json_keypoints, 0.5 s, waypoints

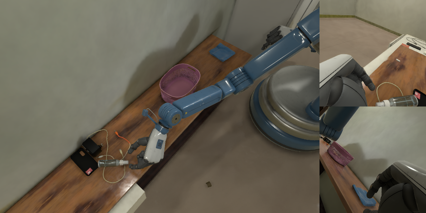R 317 202 88, 35 54 -77, 30 71 64, 12, tips 21 43 176, 31 90 178, 2 62 106, -14 57 94, -30 55 84. L 43 1235 68, 28 67 -68, 94 -32 7, 26, tips 21 -33 176, 21 -100 178, 9 -62 105, -14 -57 94, -30 -56 85. Camera -334 1273 1038, 49 -24 -84, -45 -89 -1
{"right": {"points": [274.7, 137.5, 179.7, 311.8, 190.7, 77.5, 321.4, 213.4, 97.8], "thumb": [21.2, 43.1, 176.3], "index": [30.8, 90.3, 177.8], "middle": [1.7, 62.2, 105.6], "ring": [-14.4, 56.9, 94.0], "little": [-30.3, 55.3, 84.4]}, "left": {"points": [9.3, 1153.6, 150.0, 64.7, 1227.2, 69.7, 21.2, 1242.0, 66.5], "thumb": [21.4, -33.4, 176.1], "index": [21.4, -99.9, 178.1], "middle": [9.0, -61.6, 105.1], "ring": [-13.9, -56.8, 93.9], "little": [-30.4, -55.6, 84.9]}}

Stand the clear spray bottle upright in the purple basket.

{"right": {"points": [274.7, 137.6, 179.7, 311.9, 190.9, 77.6, 321.4, 213.3, 97.6], "thumb": [21.2, 43.2, 176.3], "index": [29.8, 89.8, 177.8], "middle": [1.4, 62.3, 105.1], "ring": [-14.7, 57.1, 93.6], "little": [-29.9, 55.6, 83.8]}, "left": {"points": [22.2, 1183.7, 118.2, 77.7, 1255.9, 36.9, 37.0, 1273.5, 36.9], "thumb": [21.3, -35.7, 176.2], "index": [21.6, -95.9, 177.3], "middle": [8.9, -61.8, 105.3], "ring": [-14.7, -56.9, 93.9], "little": [-30.1, -55.7, 85.0]}}
